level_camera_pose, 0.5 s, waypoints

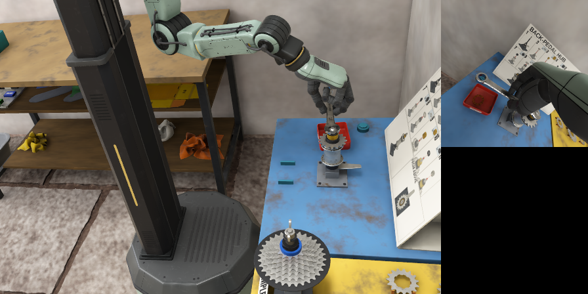R 188 701 992, 4 100 -1, 99 -4 -15, 12, tips 20 41 148, 30 72 150, 8 73 149, -14 51 68. Base. Camera 1679, -9 62 78, 99 14 0
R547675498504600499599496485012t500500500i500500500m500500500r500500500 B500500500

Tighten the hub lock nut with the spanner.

R547675497504600499599496484000t502523492i498489496m499490495r500499500
